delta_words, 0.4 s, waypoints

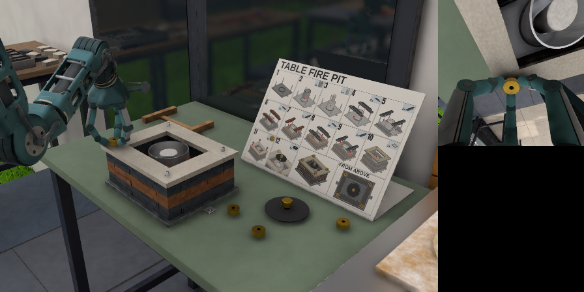R -267 472 1024, 0 100 0, -11 0 -99, 28, tips 0 -22 149, 20 11 150, -20 11 151. Base. Camera 603, -1 44 90, 100 2 0

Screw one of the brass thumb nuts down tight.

R right 0 ccw 40 close 2t500497502i501500501m502498499 B500500500
